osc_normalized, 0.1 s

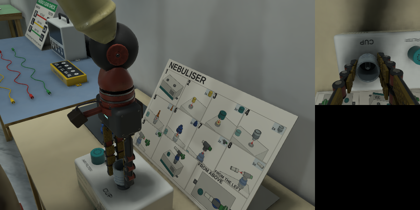R 402 -126 134, 0 0 -100, 0 100 0, 40. Camera 198 -529 550, 52 70 -49, 81 -59 1

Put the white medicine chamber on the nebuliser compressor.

[0.000, 0.000, 0.000, 0.000, 0.000, 0.000, 0.53]
